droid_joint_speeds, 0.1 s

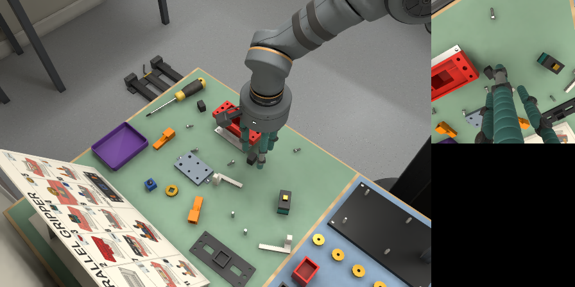R joints 18 39 48 90 -12 48 95, 438 -403 85, 1 -1 -100, -26 97 -1, 52. Torso joints 749. Base. Camera 840 -129 809, -40 -41 -82, -69 73 -3

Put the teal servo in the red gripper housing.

[-0.22, -0.19, -0.25, 0.61, 0.14, -0.41, 1.10, 0.75, 0.006, 0.000, 0.000, 0.00]
